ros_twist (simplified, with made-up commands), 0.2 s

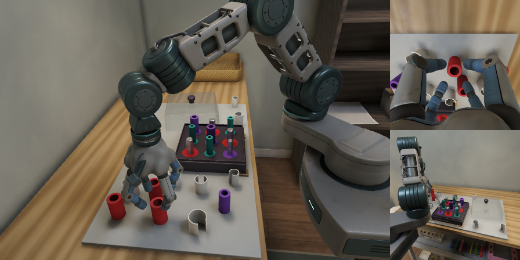R 535 105 99, 0 0 -100, 71 -70 0, 55, tips 0 -37 158, 37 0 158, 0 37 158, -37 0 157. Base. Camera 370 536 552, 12 -84 -52, -99 -12 -4

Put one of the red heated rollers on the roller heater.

twist: {linear: {x: 0.000, y: 0.002, z: -0.081}, angular: {x: 0.00, y: 0.00, z: 0.00}}
gripper: {position: 0.044}
thumb: {thumb_x: 0.000, thumb_y: 0.028, thumb_z: -0.001}
index: {index_x: -0.030, index_y: 0.000, index_z: 0.000}
middle: {middle_x: 0.000, middle_y: -0.031, middle_z: 0.000}
ring: {ring_x: 0.026, ring_y: 0.000, ring_z: 0.000}
cmd_vel: {linear: {x: 0.000, y: 0.000}, angular: {z: 0.00}}
